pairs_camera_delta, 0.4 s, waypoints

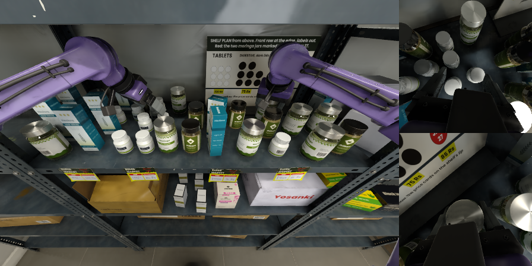R 268 -104 522, 24 37 90, 88 32 -36, 65. L -172 -94 479, 27 33 90, 85 35 -39, 88. Base. Head 0 40. Camera 1552, 0 -77 -64

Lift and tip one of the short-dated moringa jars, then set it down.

R: position x=+0 y=+9 z=+7 rotation rx=-0.6 ry=+0.4 rz=+0.1 grip=+17 | L: position x=+41 y=-42 z=+51 rotation rx=-0.1 ry=-0.7 rz=-0.2 | base forward=+0 left=+0 turn_left=+0.0
